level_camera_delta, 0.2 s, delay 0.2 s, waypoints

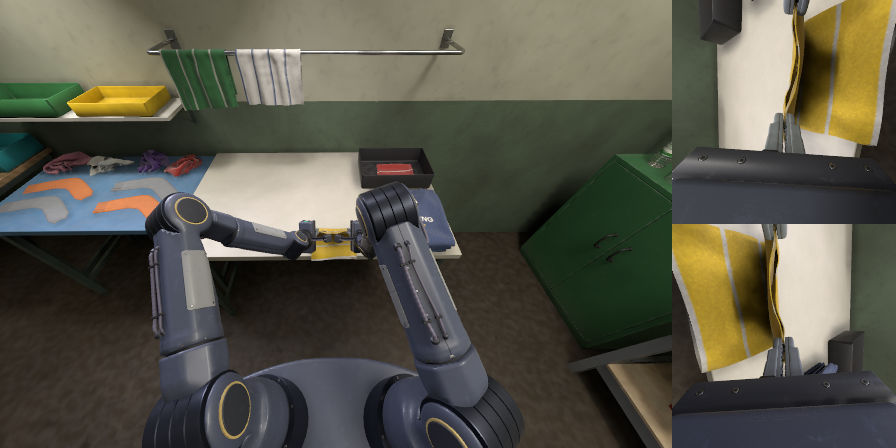R 57 718 588, -24 62 75, -2 -77 64, 3. L -80 717 586, 21 62 76, 1 77 -64, 3. Base. Head 0 49. Camera 1603, 0 75 66, 100 0 0

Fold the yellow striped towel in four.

R501516475514500500501 L500516476514500500501 B500500500 E501500
